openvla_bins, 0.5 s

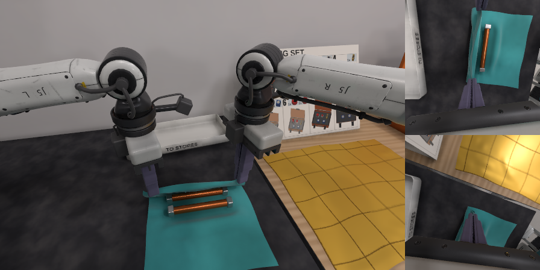R 91 98 470, 0 80 60, 41 55 -73, 2. L -111 119 439, 0 80 60, 42 54 -73, 2. Base. Camera 417, 0 -81 -59

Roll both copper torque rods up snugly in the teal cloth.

136 177 115 128 128 128 40 135 174 118 127 128 128 39 128 128 128
